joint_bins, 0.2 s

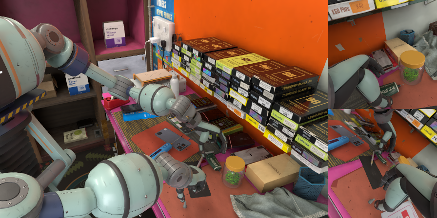R joints 76 6 -100 65 85 -37 -7, 593 112 63, 0 -1 -100, 41 91 -1, 34, tips 15 22 125, 24 71 125, 6 71 125, -10 40 66. L joints 27 39 -28 93 18 -66 74, 633 325 59, 24 -28 -93, -77 -63 -1, 60, tips 15 -9 124, 24 -85 125, 7 -85 125, -10 -40 66. Torso joints 418. Camera 687 -360 671, -29 79 -53, 94 34 0

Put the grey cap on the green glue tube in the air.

128 128 128 128 128 128 128 91 128 128 128 128 128 128 128 128 128 128 128 128 136 124 123 117 133 131 116 160 128 128 128 128 128 128 128 128 128 128 128 128 128
